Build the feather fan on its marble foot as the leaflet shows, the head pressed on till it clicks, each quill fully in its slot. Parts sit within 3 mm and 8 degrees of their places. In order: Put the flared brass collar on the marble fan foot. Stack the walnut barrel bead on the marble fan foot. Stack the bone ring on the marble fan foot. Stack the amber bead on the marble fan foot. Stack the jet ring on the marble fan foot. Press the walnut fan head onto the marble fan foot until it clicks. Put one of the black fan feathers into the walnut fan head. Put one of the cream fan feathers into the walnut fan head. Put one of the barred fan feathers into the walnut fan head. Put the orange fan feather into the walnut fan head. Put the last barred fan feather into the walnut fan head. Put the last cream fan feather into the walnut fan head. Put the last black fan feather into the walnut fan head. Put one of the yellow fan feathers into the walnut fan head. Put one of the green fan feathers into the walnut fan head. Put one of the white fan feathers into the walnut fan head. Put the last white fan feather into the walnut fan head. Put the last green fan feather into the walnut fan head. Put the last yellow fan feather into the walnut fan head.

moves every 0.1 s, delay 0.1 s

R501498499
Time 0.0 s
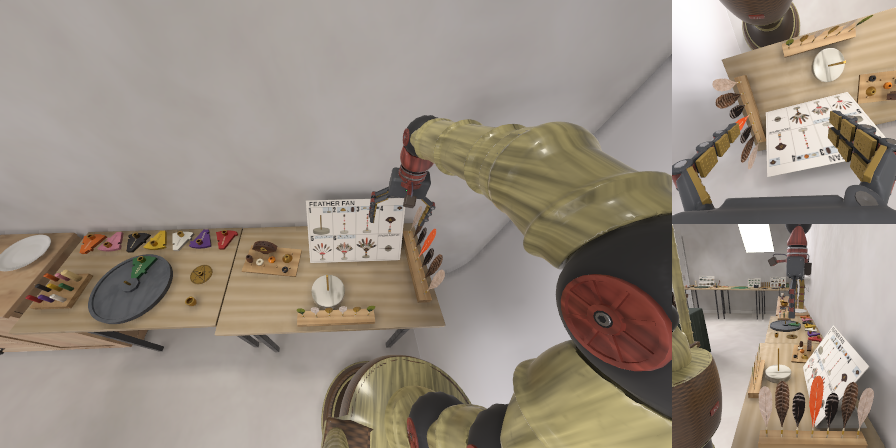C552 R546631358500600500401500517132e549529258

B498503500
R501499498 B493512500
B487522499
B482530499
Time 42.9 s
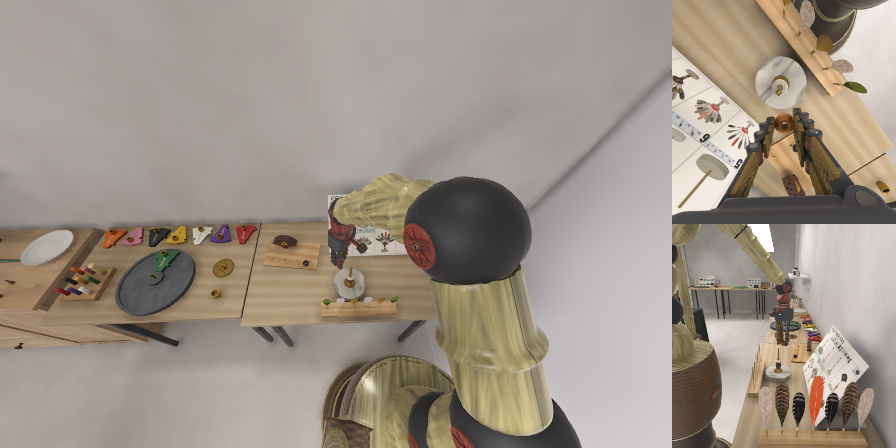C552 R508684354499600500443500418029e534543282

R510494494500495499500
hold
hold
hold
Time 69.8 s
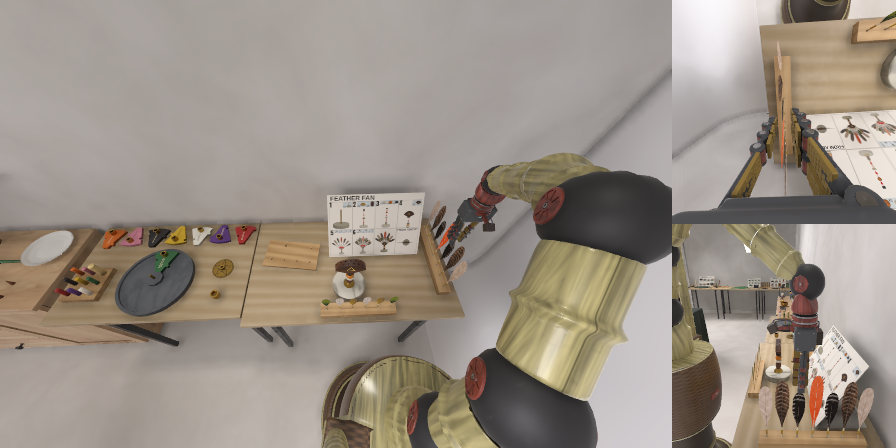C552 R613671370500600500400500497022e574547289

R500499500
hold
hold
hold
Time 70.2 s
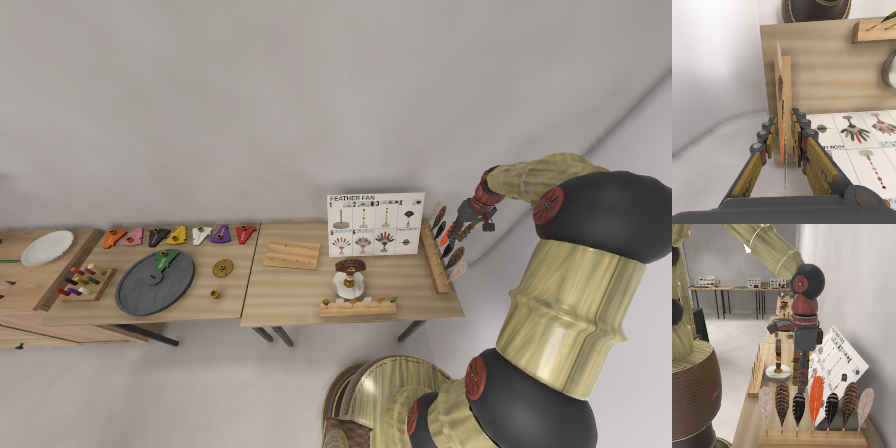C552 R613672371500600500400500497022e574547289

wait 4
R499498499
R498498499
hold
hold
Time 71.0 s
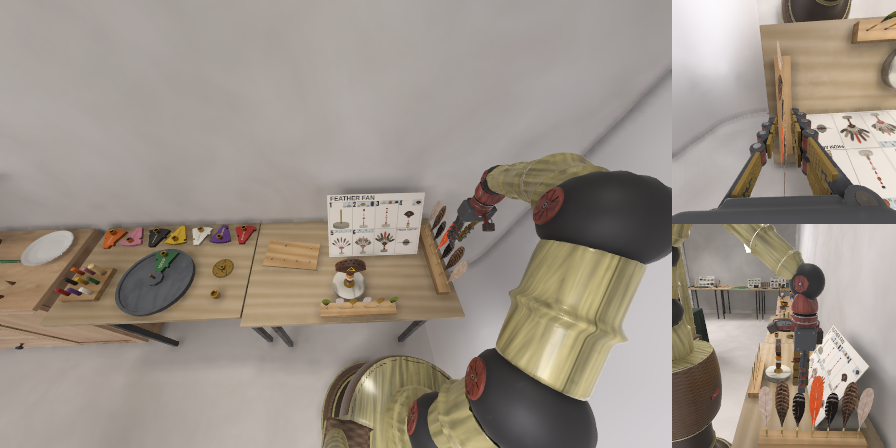C552 R613671371500600500400500497022e574547289

hold
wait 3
R500507497
R501516497
R501524497
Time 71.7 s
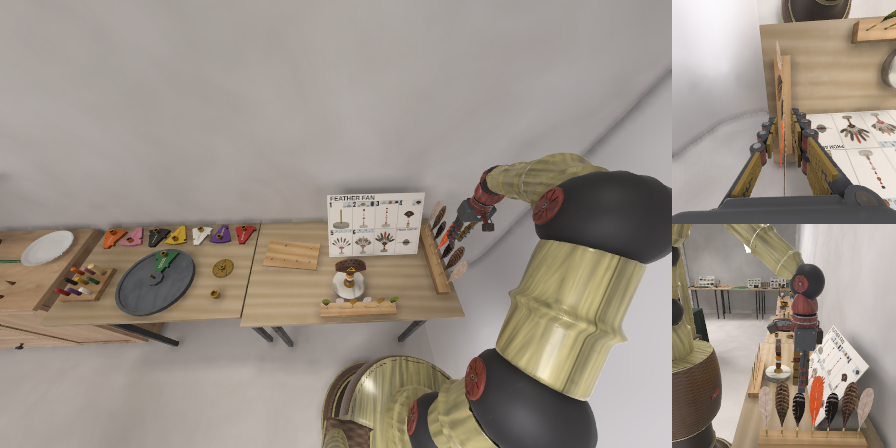C552 R613674370500600500400500497022e575548290

R501526498
R500524498
R499517499
R499508498
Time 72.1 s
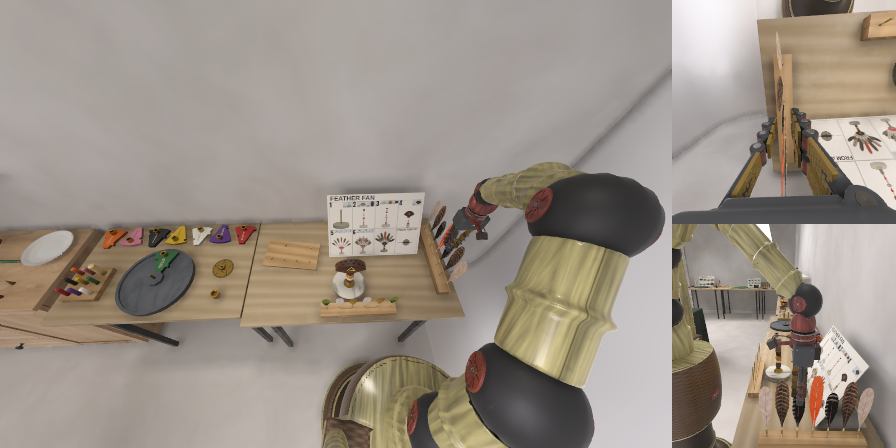C552 R614684370500600500400500497022e577552294

R499502498
hold
hold
R499498499500500500478
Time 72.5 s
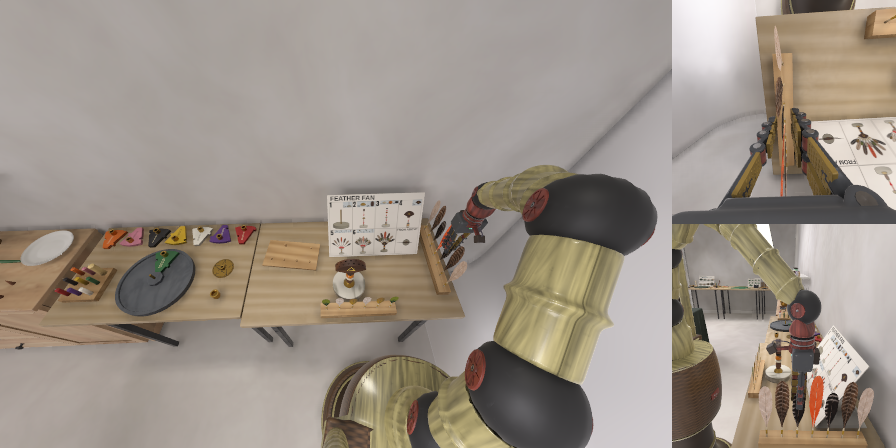C552 R613686370500600500400500497022e577553294

hold
hold
hold
hold
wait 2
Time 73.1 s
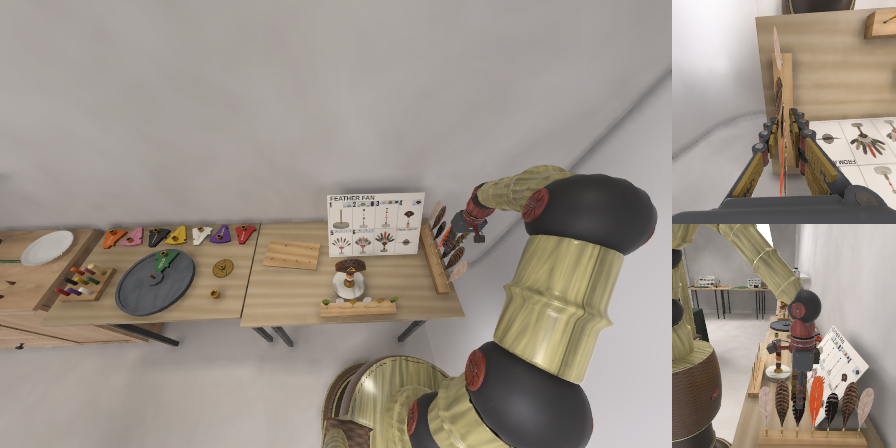C552 R613686370500600500400500497010e577553294

hold
hold
hold
hold
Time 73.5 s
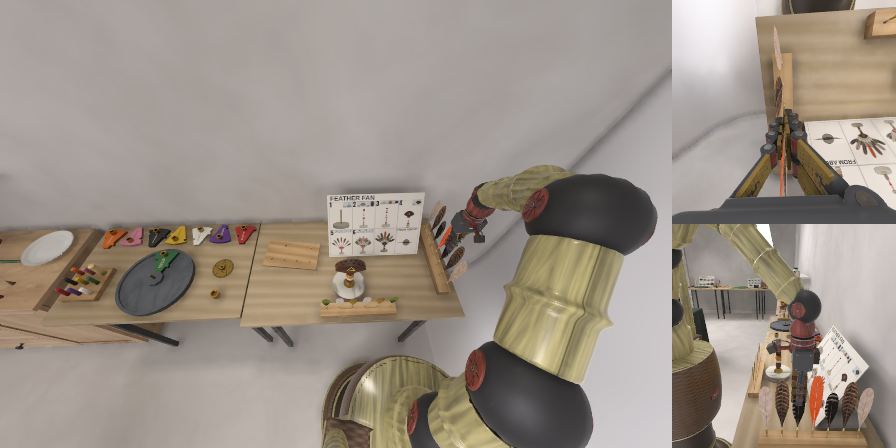C552 R613686370500600500400500497000e577553294

hold
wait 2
R500492499
R500484499
R500478499
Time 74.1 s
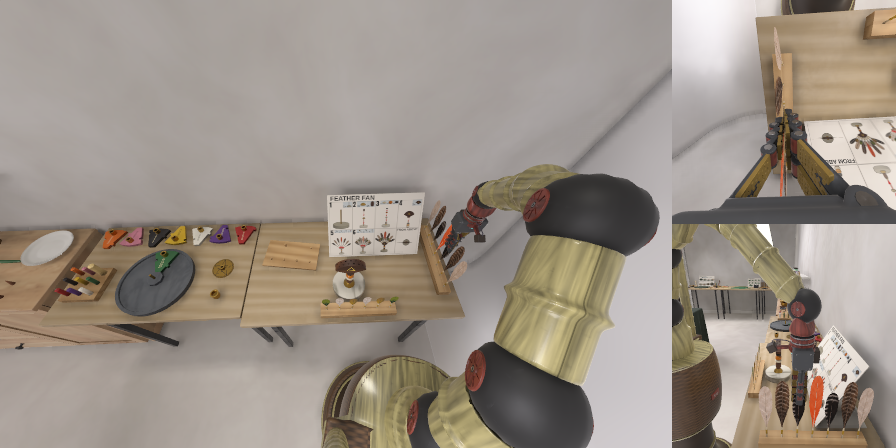C552 R613683370500600500400500497000e576551293

R498477499500501500500
R493478498497506503500
R487481497494511506500
R484485497492514507500
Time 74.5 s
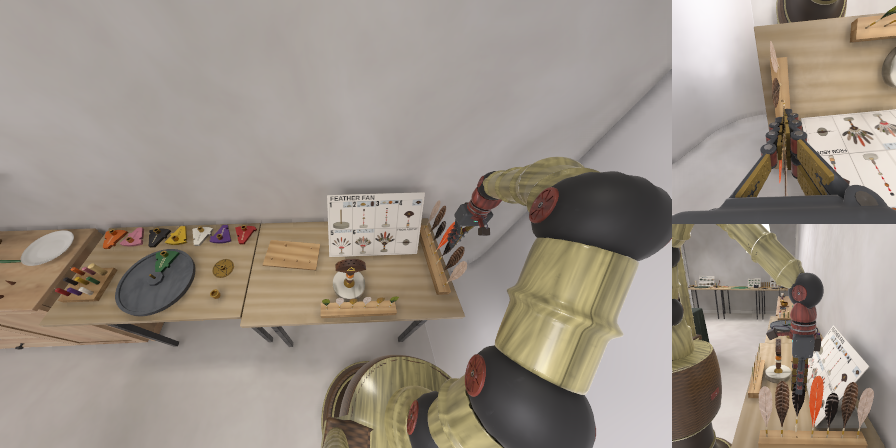C552 R611675370496600497400496505000e575549291

R482487497491515508500
R481488495491515508500
R481489494492515508500
R482489493492515508500
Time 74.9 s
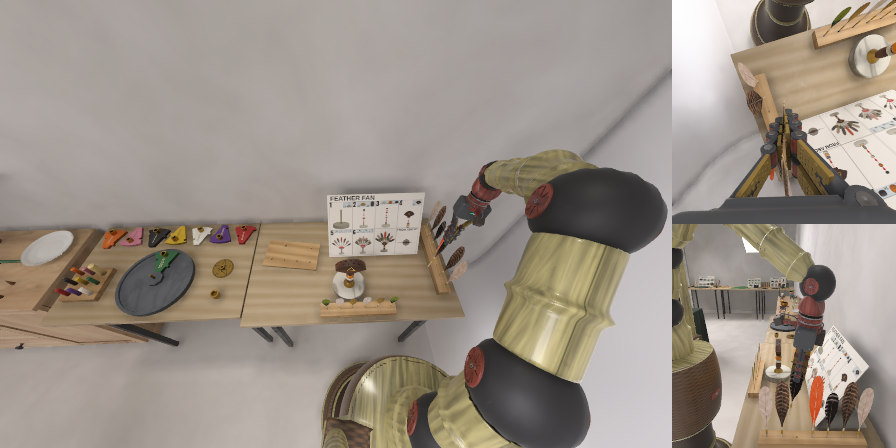C552 R603670368484598486405488528000e576550294

R483489492492515508500
R483491492492516508500
R483491492492516508500
R484491492492515508500
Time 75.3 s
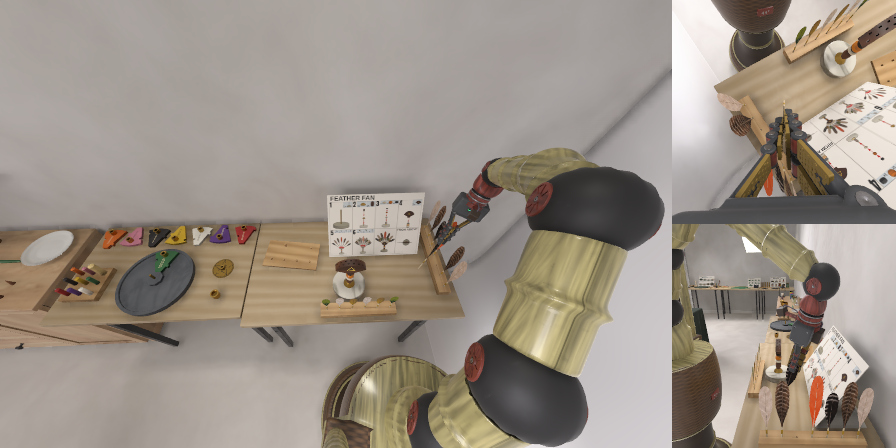C552 R596667365469593481415482550000e577551295

R484491491492515508500
R483491491492515509500
R483491492492515509500
R484491492491515508500
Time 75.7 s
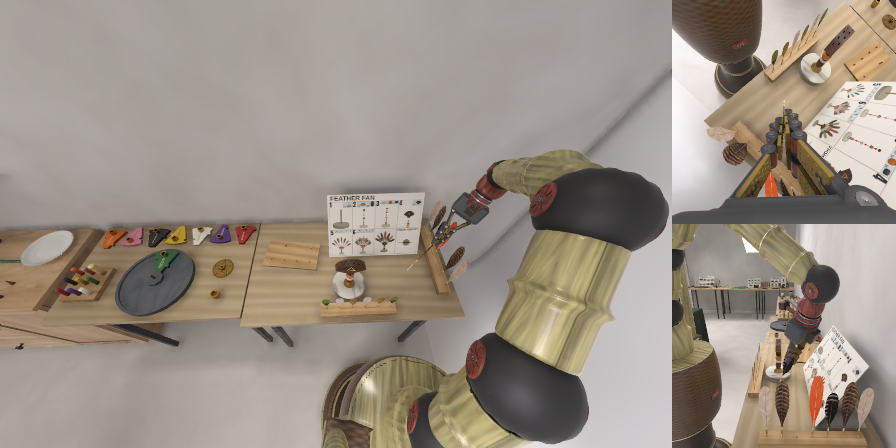C552 R589663362454586479431480569000e579551295

R484491492491516508500
R483491491492516508500
R483491491492515508500
R483491491492515508500
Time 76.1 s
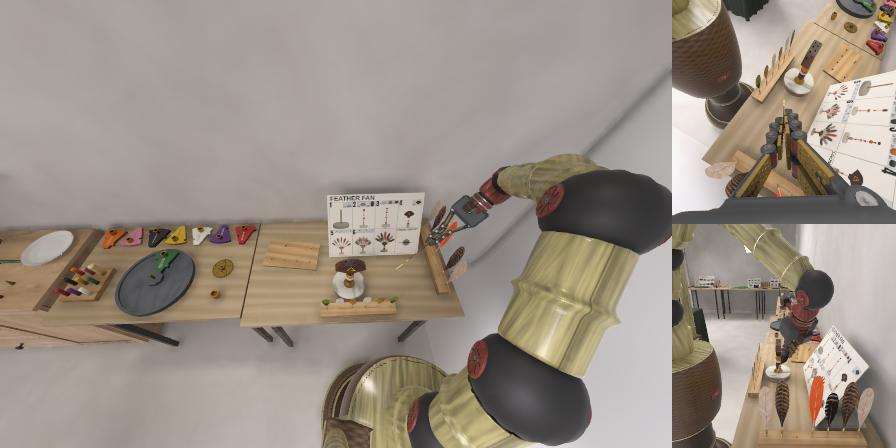C552 R582660359440578481450483585000e580550293

R483491492492515508500
R483492492492515508500
R483492492492515508500
R483493493492515508500
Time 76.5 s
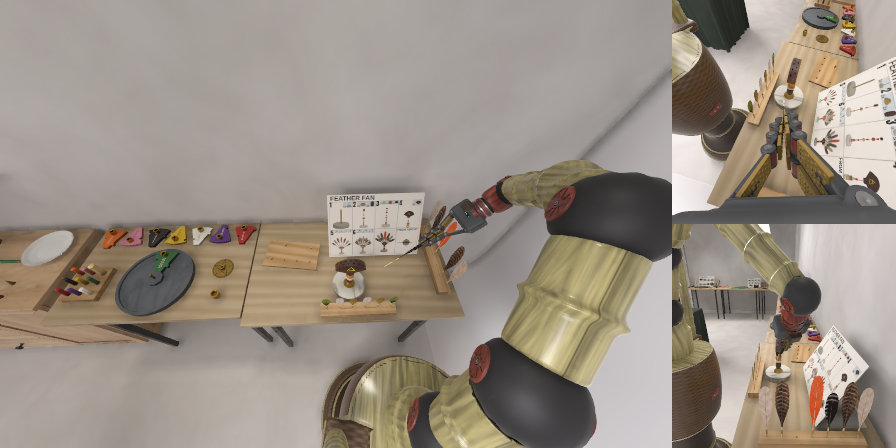C552 R575657356428569486472490595000e581549290

R483493493492515508500
R484495493493514507500
R485498494495511505500
R487501496497507503500
